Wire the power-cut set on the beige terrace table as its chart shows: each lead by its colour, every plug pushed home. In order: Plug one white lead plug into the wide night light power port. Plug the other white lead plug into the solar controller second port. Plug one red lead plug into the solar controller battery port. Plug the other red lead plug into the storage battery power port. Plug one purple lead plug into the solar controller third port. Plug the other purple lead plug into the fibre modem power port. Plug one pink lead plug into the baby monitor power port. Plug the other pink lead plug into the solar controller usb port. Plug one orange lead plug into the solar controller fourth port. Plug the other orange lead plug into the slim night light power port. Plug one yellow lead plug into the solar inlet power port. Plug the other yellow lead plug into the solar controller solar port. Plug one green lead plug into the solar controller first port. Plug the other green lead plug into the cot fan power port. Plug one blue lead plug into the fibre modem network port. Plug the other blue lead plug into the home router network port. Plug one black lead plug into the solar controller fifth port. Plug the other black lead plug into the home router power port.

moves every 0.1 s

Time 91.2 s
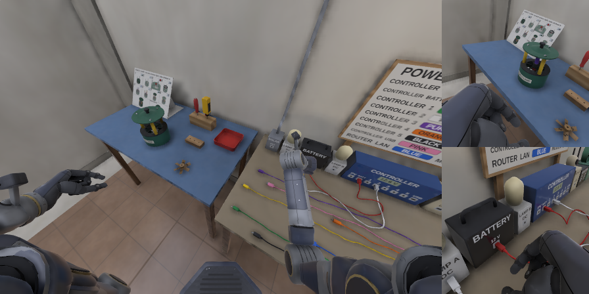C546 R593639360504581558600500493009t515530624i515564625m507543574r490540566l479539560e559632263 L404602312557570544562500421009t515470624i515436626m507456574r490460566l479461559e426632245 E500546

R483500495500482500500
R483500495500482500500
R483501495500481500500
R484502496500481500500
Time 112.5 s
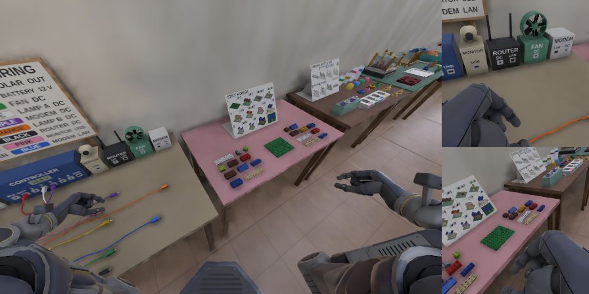C546 R595602311444569545563500578009t515530624i515564626m506544574r490540566l478539559e568632256 L383639310550582528549500413009t515470624i515436626m507456574r490460566l479461559e432633244 E500546

L458508524500494501500
L460510523501494501500
L463512521501494501500
L471515516500495501500
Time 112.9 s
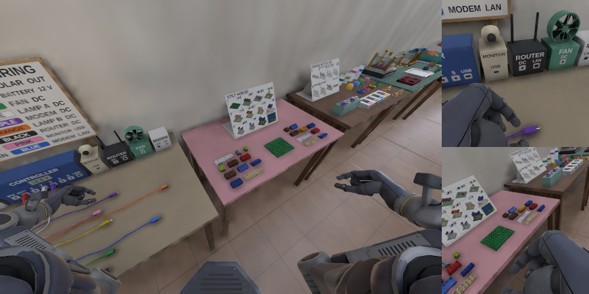C546 R595602311444569545563500578009t515530624i515564626m506544574r490540566l478539559e568632256 L366644320548582532556500417009t515470624i515436626m507456574r490460566l479461559e419629248 E500546

L479516511500496501500
L487516507
L494515503e498500498
L498509500
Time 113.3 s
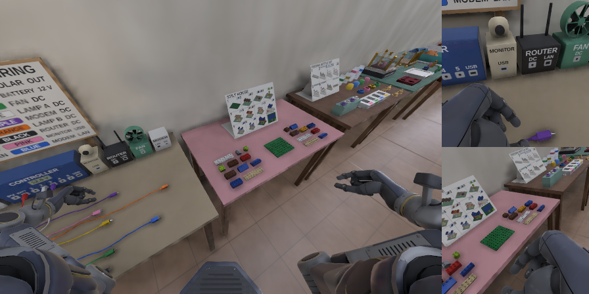C546 R595602311444569545563500578009t515530624i515564626m506544574r490540566l478539559e568632256 L361650323547582533558500418009t515470624i515436626m507456574r490460566l479461559e416628249 E500546

L500502499500499500500
hold
hold
L506506506500501500500
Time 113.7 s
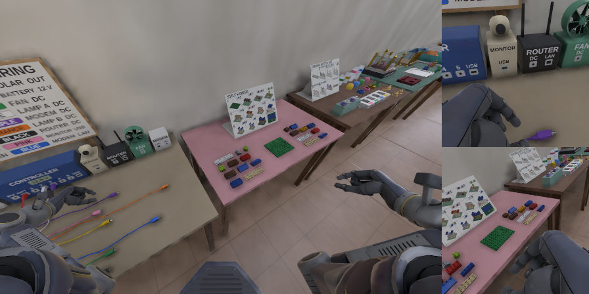C546 R595602311444569545563500578009t515530624i515564626m506544574r490540566l478539559e568632257 L361651323547582534558500419009t515470624i515436626m507456574r490460566l479461559e416628249 E500546

L511512512500503500500
L515516515500505500500
L516518515500504501500
L513518512
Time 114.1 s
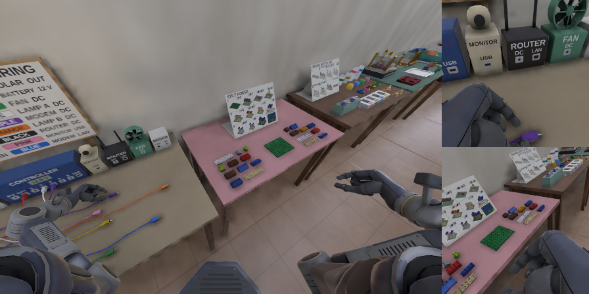C546 R595602311444569545563500578009t515530624i515564626m506544574r490540566l478539559e568632257 L368658330548582530554500416009t515470624i515436626m507456574r490460566l479461559e418629250 E500546

L507516507501501500500
L503513503
L501510500500500500500
L500505499
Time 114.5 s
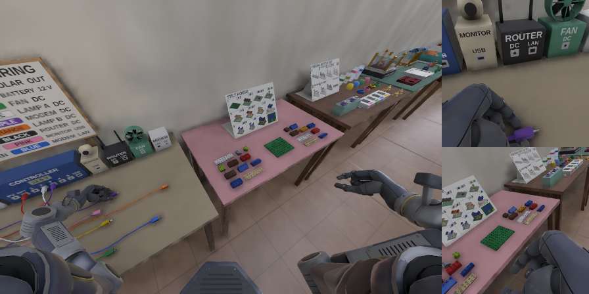C546 R595602311444569545563500578009t515530624i515564626m506544574r490540566l478539559e568632257 L369663331549582531553500415009t515470624i515436626m507456574r490460566l479461559e420629250 E500546

hold
hold
Lt500496500i501506500
hold
Lt500496500i501507500
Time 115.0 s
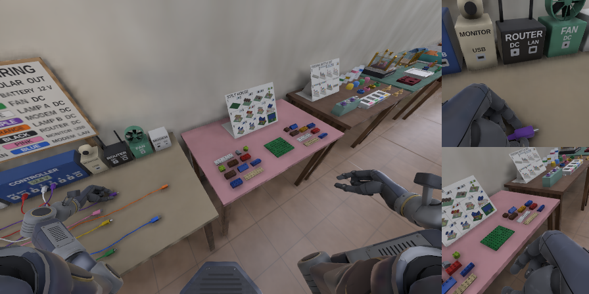C546 R595602311444569545563500578009t515530624i515564626m506544574r490540566l478539559e568632257 L369663331548582531553500415004t516467624i516440626m507456574r490460566l479461559e420629250 E500546

Lt499496500i500507500
Lt499500500i500502499
Lt500493498i501509497m500500499r500500499l500499499
Lt502485494i503515493m500500497r500500497l500500498
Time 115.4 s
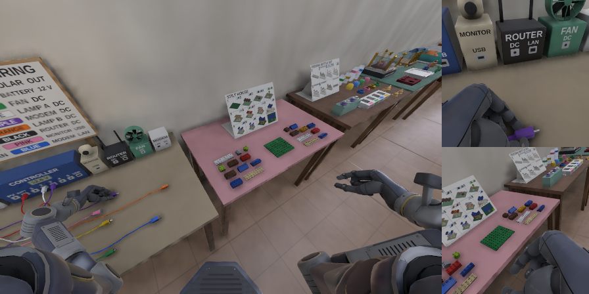C546 R595602311444569545563500578009t515530624i515564626m506544574r490540566l478539559e568632257 L369663331548582531553500415002t515467624i516443626m507456574r490460565l479461559e420629250 E500546

Lt502479492i503519491l501500497
Lm500500497r500500497l501500497
L500499500i504519492m500500497r500500497
L499493499t501487496i502513496m500500497r500500497l500500498
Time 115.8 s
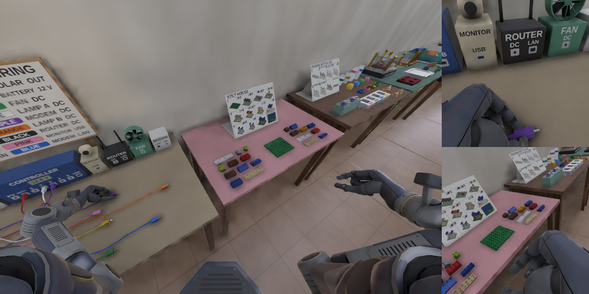C546 R595602311444569545563500578009t515530624i515564626m506544574r490540566l478539559e568632257 L369663331549582531553500415000t515465624i520443625m507456570r490460561l479461556e420629250 E500546

L497485498t501492498i501508498m500500497r500500497l500500498
L495478496i496509497m500500497r500500497l500500498
L494473495t504492498m500500497l500499498
L494472495m500500497r500499498l500499498
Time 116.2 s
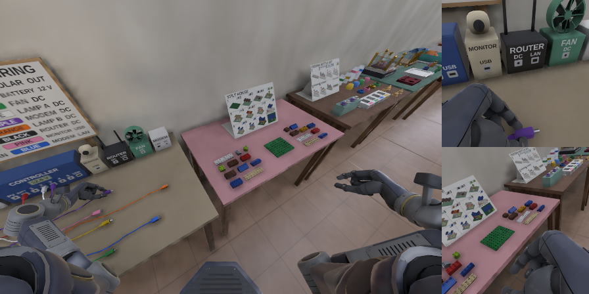C546 R595602311444569545563500578009t515530624i515564626m506544574r490540566l478539559e568632257 L366653330548582531553500415002t516466624i516443626m507456566r491460558l479460553e418629251 E500546

L494474496
L495479497t501490497i502509497m500499497l500499499
L497484497r499499499l500499499
L499491498
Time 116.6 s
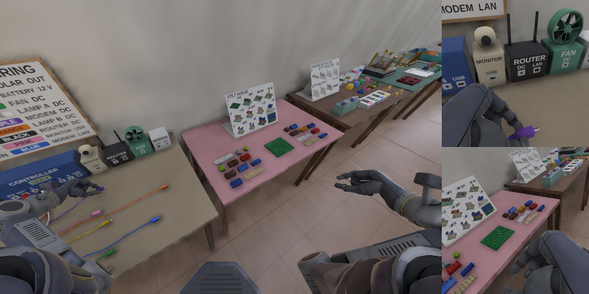C546 R595602311444569545563500578009t515530624i515564626m506544574r490540566l478539559e568632257 L365645329548582531553500415002t516466624i517443626m507455563r490459557l478459552e415627251 E500546

L499496499
Lr500499499l500499499
hold
B501499499
